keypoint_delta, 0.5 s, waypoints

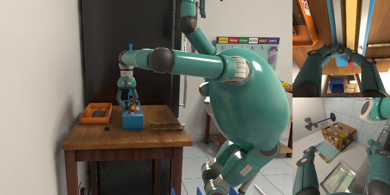R 390 -244 1413, 55 71 43, -73 66 -16, 126, tips 0 -75 146, 12 74 147, -12 74 147. L -94 280 1086, 0 100 -1, 100 0 -3, 14, tips 0 16 145, 12 -14 146, -12 -15 146. Base. Camera 381, 0 21 98, 100 -1 0

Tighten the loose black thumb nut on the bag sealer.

R500500500t500500500 L499500499490500471511501530t500503500i500497500m500497500 B500500500
